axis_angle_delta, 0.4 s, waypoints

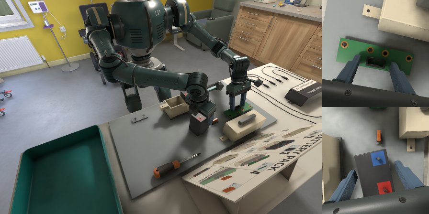R 562 39 99, -6 33 -94, 98 20 1, 78. L 553 282 41, 33 0 -94, -1 -100 0, 60. Base. Camera 865 -293 571, -65 30 -70, 45 89 -3

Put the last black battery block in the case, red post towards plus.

right position: 0.0 0.0 0.0; gripper: 3.8
left position: 0.0 0.0 0.0; rotation: 0.28 -0.91 -0.30 0.1; gripper: 2.1
base: 0.0 0.0 0.0
